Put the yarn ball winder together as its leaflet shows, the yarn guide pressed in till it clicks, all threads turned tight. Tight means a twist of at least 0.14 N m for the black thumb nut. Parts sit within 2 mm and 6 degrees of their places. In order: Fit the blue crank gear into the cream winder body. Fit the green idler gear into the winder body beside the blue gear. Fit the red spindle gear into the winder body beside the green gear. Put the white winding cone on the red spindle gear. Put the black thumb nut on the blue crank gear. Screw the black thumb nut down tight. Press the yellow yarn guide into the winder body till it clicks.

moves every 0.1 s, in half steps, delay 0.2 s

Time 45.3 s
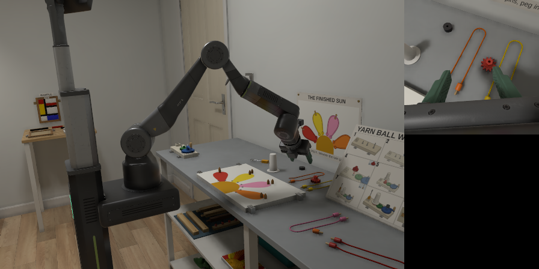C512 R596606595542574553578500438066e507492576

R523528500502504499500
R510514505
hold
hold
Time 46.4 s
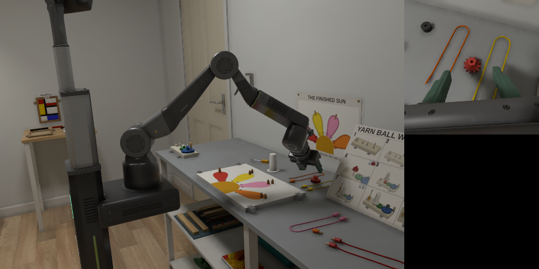C512 R604614592546572552575500434066e515501573

R502506506500512500490
R508514512498524501479
R513520519498532501500
R515522518500536500472
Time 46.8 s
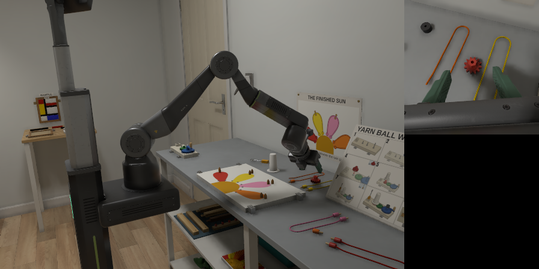C512 R604615593547572551573500431066e515501574

R514520516501532497500
R513518514499526498487
R513520514499514498500
R516522516
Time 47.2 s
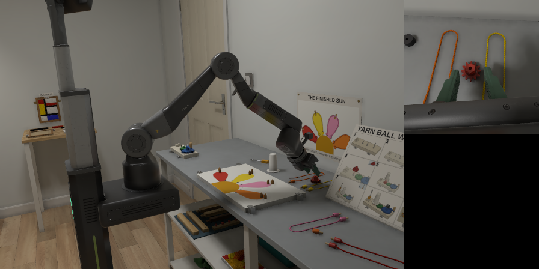C512 R607619596557572539556500417038e516502580

R512518511
R509510507500500500500
R503504503
hold
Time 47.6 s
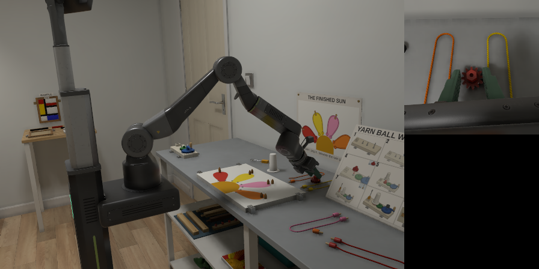C512 R611624599561572534549500413034e519506583

hold
R498498501500500500466
hold
hold
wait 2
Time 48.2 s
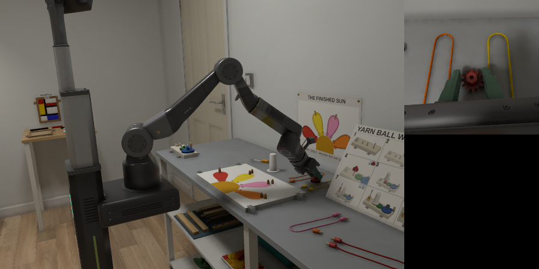C512 R612625600561572534549500413034e519507584

hold
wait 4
R494478508
R491460522498498501500
R484450546496492501500
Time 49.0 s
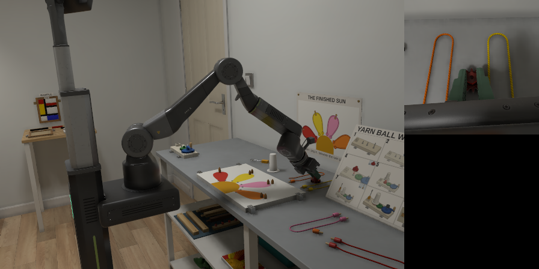C512 R612625600561572534549500413015e519507584

R478452571493486504500
R473454588491482505500
R471458599493480504500
R468464602494480506500
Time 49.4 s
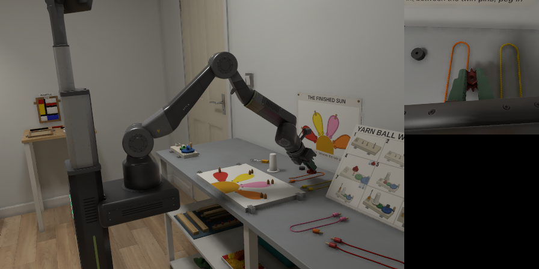C512 R609616609557574536554499416015e514501590

R464468603494480506500
R459474603495480504500
R455476602495480504500
R450480600496480506500
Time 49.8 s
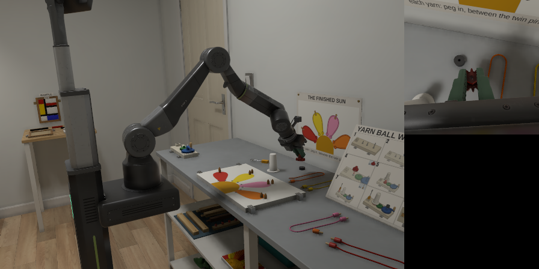C512 R602609631548578539566497425015e507496601

R447482599495478504500
R445486597497478503500
R440488597498478505500
R438490596498478505500
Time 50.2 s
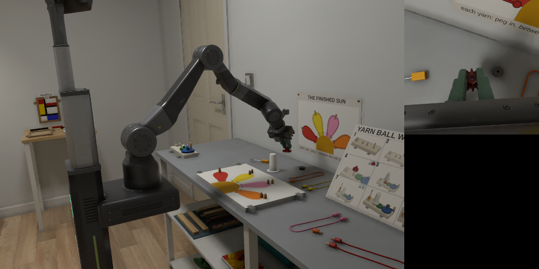C512 R592604653540581543577496436015e501494611

R438492596499478503500
R435494592499480503500
R431494589499480504500
R429492588499478504500
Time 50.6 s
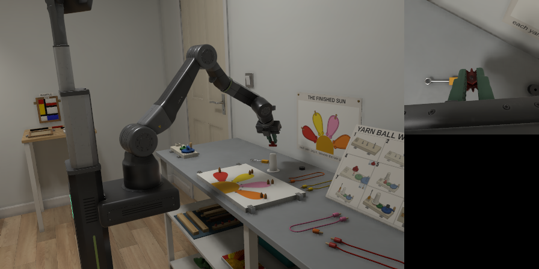C512 R579603674530583547586497449015e495493620

R426492587501478502500
R422494582501478502500
R419494579501478504500
R417492577503478503500
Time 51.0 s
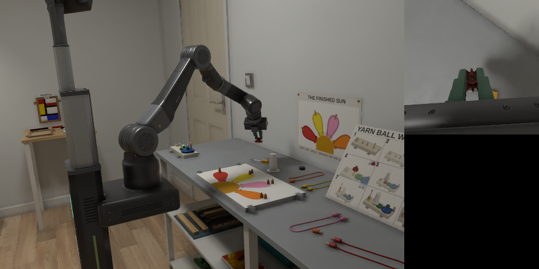C512 R564602693521584550593499463015e489493628

R414492576503478503500
R412492570503478501500
R411492567504478501500
R408492564505478502500
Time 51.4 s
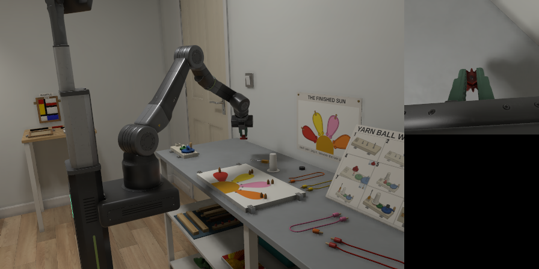C512 R546600710510584553598501479015e481493635

R405492562505480502500
R404494560505480502500
R402496559505478502500
R401500555506478500500
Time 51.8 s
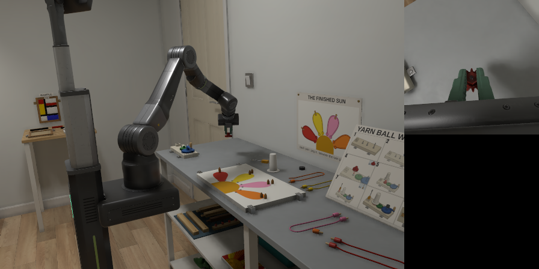C512 R526599725501583556600502495015e474492640

R400502554508480499500
R398504548507480502500
R397508546507478502500
R395512540509478501500
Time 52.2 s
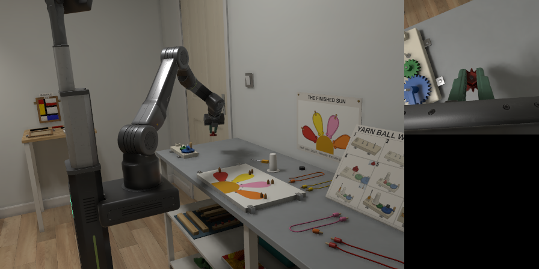C512 R505600738492580559599503511015e465493645

R396516536509480501500
R395520532511480501500
R398524529511480501500
R409526525509484501500
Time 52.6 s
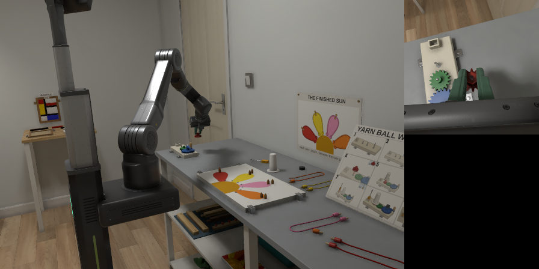C512 R482603747482577562597502526015e458494651

R424528520506486500500
R450528513506490500500
R470526506
R487516500
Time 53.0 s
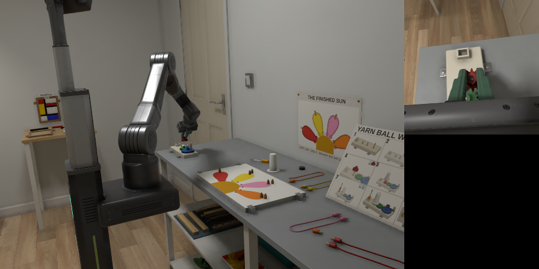C512 R463609753474573563592500538015e452498656

hold
hold
hold
hold
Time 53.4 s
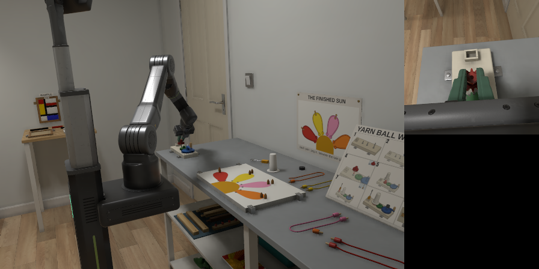C512 R459613754472572564592500540015e451500658

hold
R501496496
hold
R501498496
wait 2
R499500498500498500500
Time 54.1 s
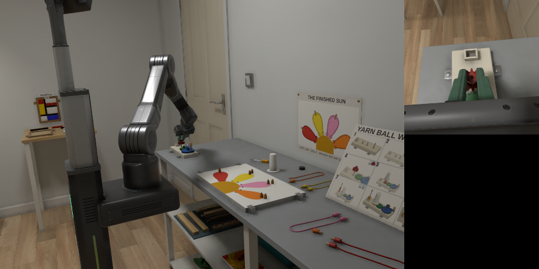C512 R459613754472572564592500540015e451500658

R499504498
R499506498
R499504498
R499504496
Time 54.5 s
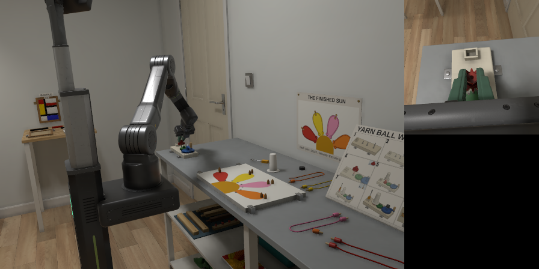C512 R459614754472572564591500541015e451501658

R499504496
R501504497
hold
hold
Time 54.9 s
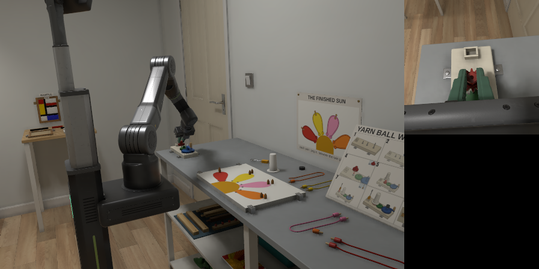C512 R459615754472572564591500541015e451501659

hold
R499502496
R499510496
R499514498
R501514497
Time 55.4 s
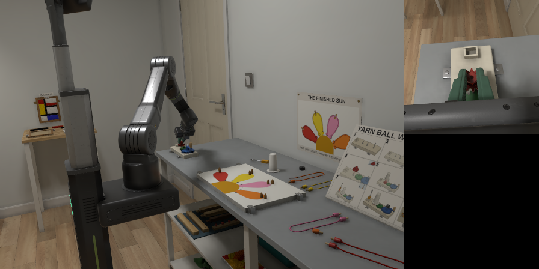C512 R459616754472572564591500541015e452502659

R501510496
R501508496
hold
hold
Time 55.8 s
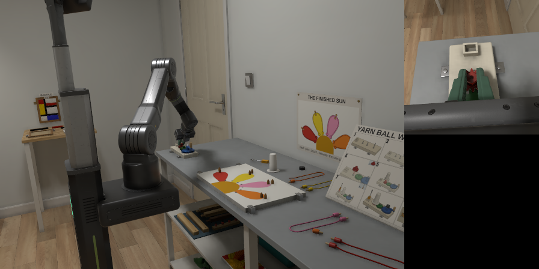C512 R459619754472572564591500541015e452504661

hold
R501498497500500500519
hold
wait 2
R497498497
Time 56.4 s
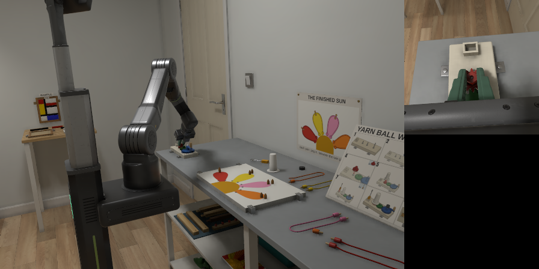C512 R459619754471572564591500541025e452504661

hold
hold
hold
R507482485500502500500
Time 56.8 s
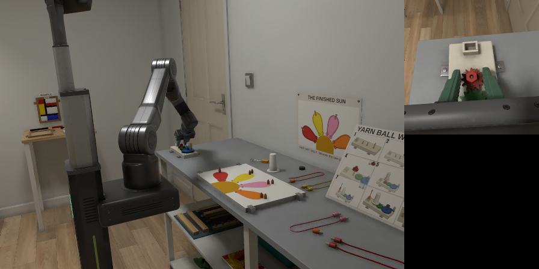C512 R459619754472572564591500541034e452504661

R517466469498504501540
R530454452497506499540
R541452441496510499540
R552450431496514499540
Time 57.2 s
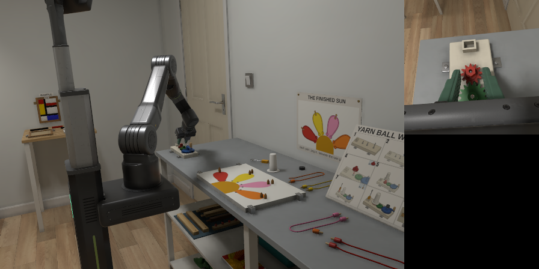C512 R462615750473572564592501539034e453501658

R561450424494516500540
R564452421494516500519
R566456420496516499500
R567460420495516498500
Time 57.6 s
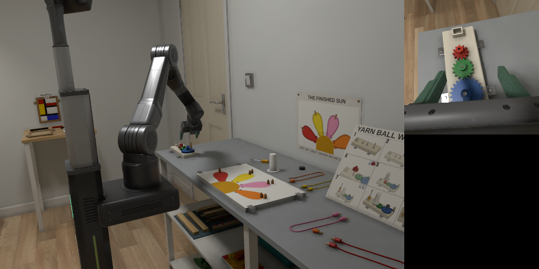C512 R474604735479575563596502529083e455489646

R569464419495518498500
R569468419496518499500
R571472416496516499500
R573480416496516499500
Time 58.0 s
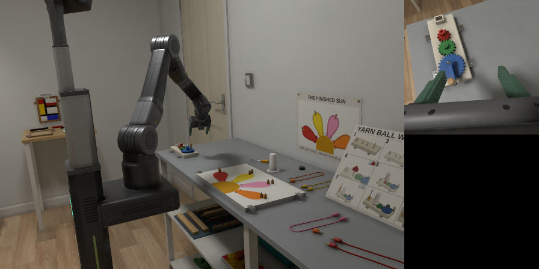C512 R489596718488577563599501516083e458480633

R573486416497518499500
R573492416497518499500
R574496413497516499500
R574500413497516499500
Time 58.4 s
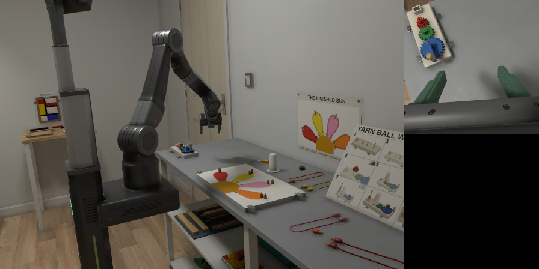C512 R505592700497578562600501504083e462475622

R572500414497518499500
R573500416499518498500
R574500415500518500500
R573502416500518500500
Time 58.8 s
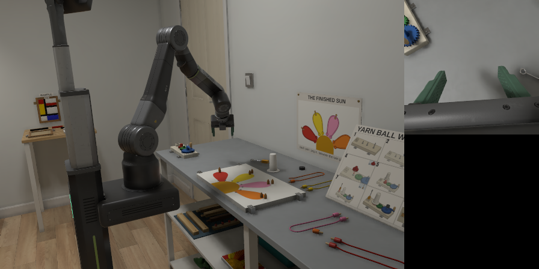C512 R521592682505579561600501491083e467473614

R573502416499518498500
R573506416499516498500
R573508416501516497500
R573510416501518497500
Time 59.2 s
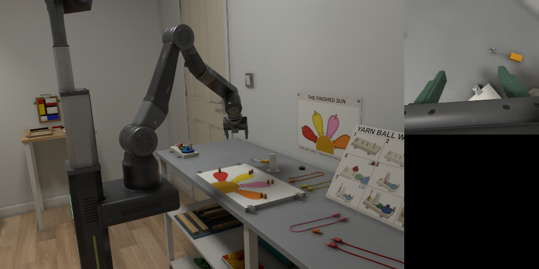C512 R537593664513579560598501478083e474473606

R573512416502518499500
R571514418502518499500
R570516421501516497500
R564520434501514497500
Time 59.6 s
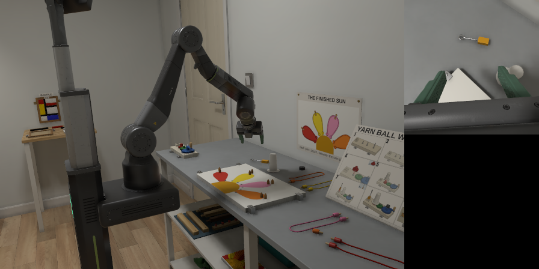C512 R553596646521578559594501466083e482476599

R556524449502512499500
R541526473502510499500
R527522493
R513514500
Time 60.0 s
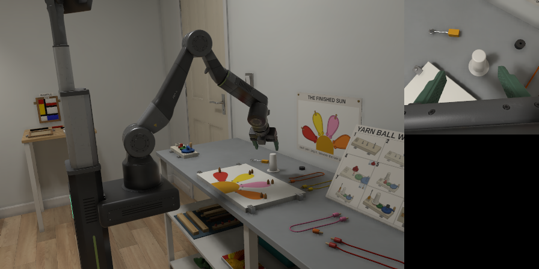C512 R567601633527577558590501457083e492481594

hold
hold
hold
hold
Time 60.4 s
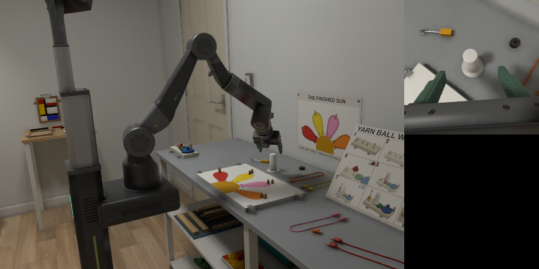C512 R570603633528577558590500456083e496484593

hold
R497498503
hold
R496500501
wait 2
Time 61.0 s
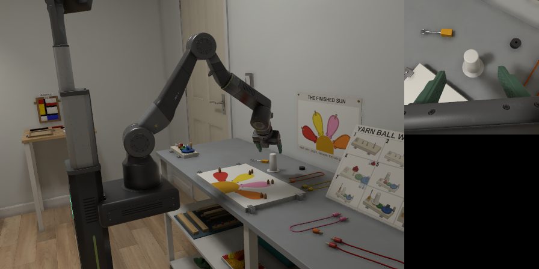C512 R569603633528577558590500456083e496483594

R503510508500506500478
R508522516500512500472
R510532524500514500500
R513534525499516498468
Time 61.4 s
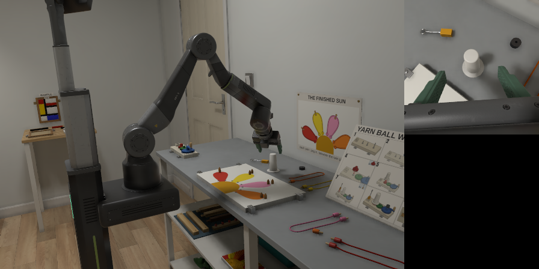C512 R570604634529577557589500454083e496484594

R511534526499512498500
R510532524500508500500
R509526520
R510520516
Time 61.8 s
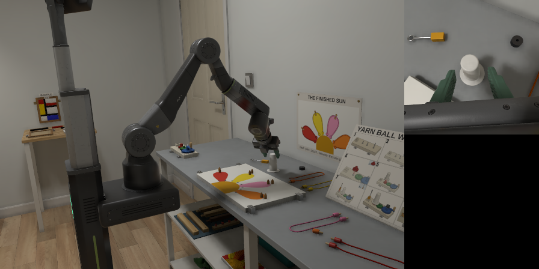C512 R572612639535577554584500445051e500488599

R506514511
R503510508
hold
hold
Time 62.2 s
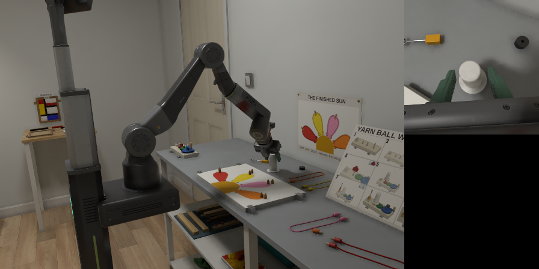C512 R575617643536577553583500444051e503492602

R500498500500500500476
hold
hold
hold
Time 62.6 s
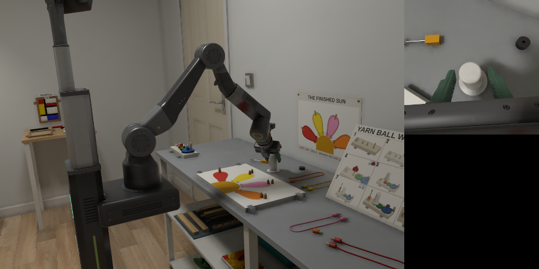C512 R575618643536577553583500444051e504493603

hold
hold
R497498499499500498493
R497498499499500498504
hold
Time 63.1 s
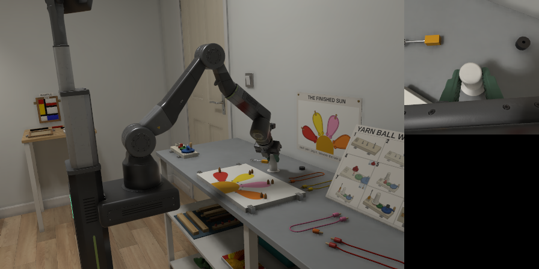C512 R575618643536577553583500444032e504493603

hold
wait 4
R494480506
R488458515500498500500
R474444530500494500500
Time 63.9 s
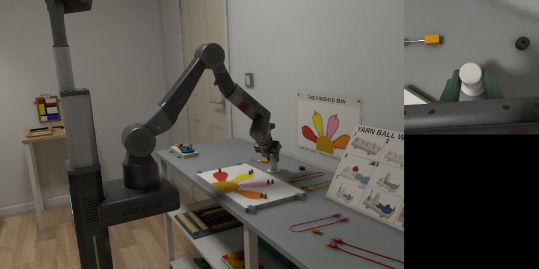C512 R575617643536577553583500444032e503493603

R461442547498490501500
R448444564496486501500
R441448575496486501500
R437456581498486501500
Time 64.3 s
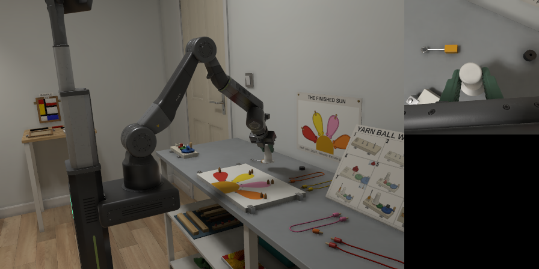C512 R569606651533577554586499448032e495486605

R433464582499486503500
R429470582499486503500
R429474582498484501500
R427482582500484500500
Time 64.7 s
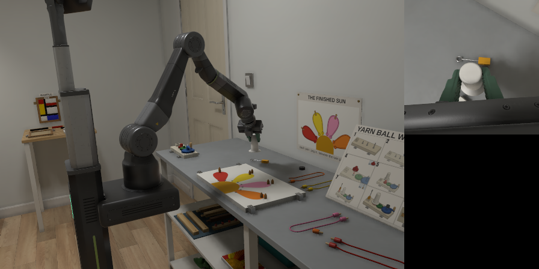C512 R555597669526579556591500458032e484481611

R426486580500486500500
R424488579500486500500
R422488580501486502500
R421490578501484502500
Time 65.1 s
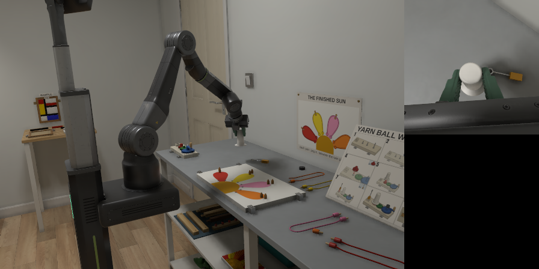C512 R539594687520579557595499468032e475478618

R420490576500484500500
R420490574500486500500
R418490575501486502500
R417490573503486501500
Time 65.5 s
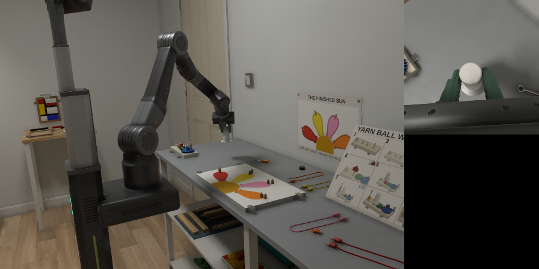C512 R522592704513580559598500479032e467478624

R418490570502486499500
R417490571502484499500
R414492570503484501500
R413498568503486501500
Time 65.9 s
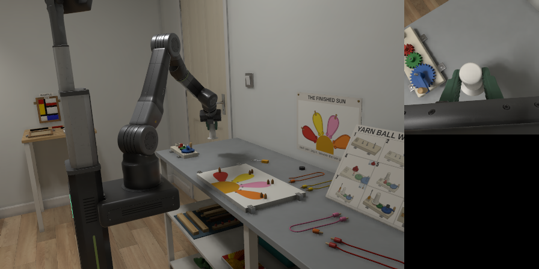C512 R504590720507580560599500489032e459479631

R413502566503486501500
R412508564504486501500
R412514564504486501500
R413522562504486499500
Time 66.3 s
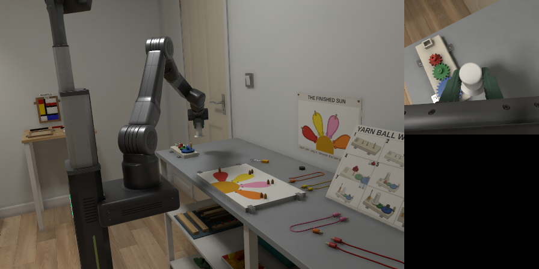C512 R486591735499579562600501500032e452482638

R416528557502486499500
R425532547503486501500
R441534537504488501500
R462532524
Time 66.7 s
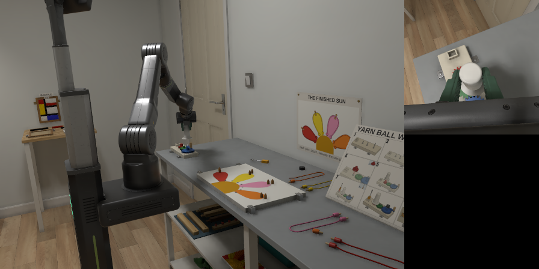C512 R467597749493578562599500511032e445487647

R479528513
R491516503500498500500
hold
hold
